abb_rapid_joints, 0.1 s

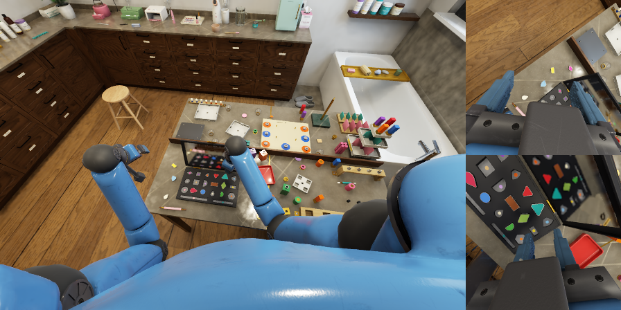R joints -20 7 112 0 -109 -28, 470 -70 160, 16 6 -99, 75 -66 8, 34. L joints 11 8 135 0 -108 15, 505 302 305, 55 11 -83, 41 -90 15, 94. Torso joints 802. Base. Camera 99 -13 864, 53 -10 -84, -18 -98 0
T_ROB_R: MoveAbsJ [-20.4,7.0,111.7,0.2,-108.8,-28.4], vmax, fine, tool0;
T_ROB_R: g_MoveTo 34.3;
T_ROB_L: MoveAbsJ [11.5,7.6,134.8,0.0,-108.1,15.4], vmax, fine, tool0;
T_ROB_L: g_MoveTo 94.0;
Set_torso [801.7];
Set_base [0.0,0.0,0.0];

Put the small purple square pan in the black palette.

T_ROB_R: MoveAbsJ [-16.5,6.8,117.5,-0.1,-108.7,-52.0], vmax, fine, tool0;
T_ROB_L: MoveAbsJ [11.5,7.6,134.7,0.1,-108.1,15.4], vmax, fine, tool0;
Set_base [0.0,-0.1,0.0];
